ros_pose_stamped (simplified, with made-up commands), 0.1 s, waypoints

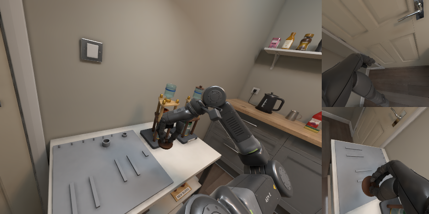R 221 -470 227, 1 0 -100, 94 33 1, 8, tips 15 36 124, 24 59 126, 6 58 125, -10 41 57, -22 42 51. L 568 79 382, 0 0 -100, -100 0 0, 96, tips 15 12 123, 21 -106 124, 4 -106 125, -13 -107 122, -28 -104 102. Base. Head -68 17. Camera 158 -89 501, 27 -89 -37, -90 -37 23
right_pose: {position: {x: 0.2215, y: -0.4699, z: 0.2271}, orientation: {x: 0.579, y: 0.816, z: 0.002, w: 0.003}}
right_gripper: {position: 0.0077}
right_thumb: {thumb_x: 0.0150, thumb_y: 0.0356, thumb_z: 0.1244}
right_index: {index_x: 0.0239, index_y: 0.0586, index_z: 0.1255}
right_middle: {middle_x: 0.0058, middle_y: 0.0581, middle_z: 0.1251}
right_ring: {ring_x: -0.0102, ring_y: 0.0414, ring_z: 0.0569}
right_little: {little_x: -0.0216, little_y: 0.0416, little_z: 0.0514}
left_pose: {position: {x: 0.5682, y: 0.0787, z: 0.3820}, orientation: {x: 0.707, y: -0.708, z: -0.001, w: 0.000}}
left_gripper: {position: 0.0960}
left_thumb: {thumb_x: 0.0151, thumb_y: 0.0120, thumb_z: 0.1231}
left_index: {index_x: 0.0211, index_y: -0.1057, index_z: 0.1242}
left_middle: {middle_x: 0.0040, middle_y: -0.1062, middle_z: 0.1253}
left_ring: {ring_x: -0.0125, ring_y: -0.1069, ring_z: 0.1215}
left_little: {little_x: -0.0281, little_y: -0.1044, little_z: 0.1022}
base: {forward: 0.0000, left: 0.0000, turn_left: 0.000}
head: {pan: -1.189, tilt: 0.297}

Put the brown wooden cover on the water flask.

right_pose: {position: {x: 0.2165, y: -0.4827, z: 0.2592}, orientation: {x: 0.610, y: 0.792, z: 0.002, w: 0.002}}
right_gripper: {position: 0.0000}
right_thumb: {thumb_x: 0.0168, thumb_y: 0.0464, thumb_z: 0.1212}
right_index: {index_x: 0.0229, index_y: 0.0515, index_z: 0.1234}
right_middle: {middle_x: 0.0064, middle_y: 0.0537, middle_z: 0.1233}
right_ring: {ring_x: -0.0096, ring_y: 0.0410, ring_z: 0.0572}
right_little: {little_x: -0.0210, little_y: 0.0408, little_z: 0.0522}
left_pose: {position: {x: 0.5688, y: 0.0787, z: 0.3815}, orientation: {x: 0.707, y: -0.707, z: -0.001, w: 0.000}}
base: {forward: -0.0004, left: 0.0000, turn_left: 0.000}
head: {pan: -1.186, tilt: 0.298}
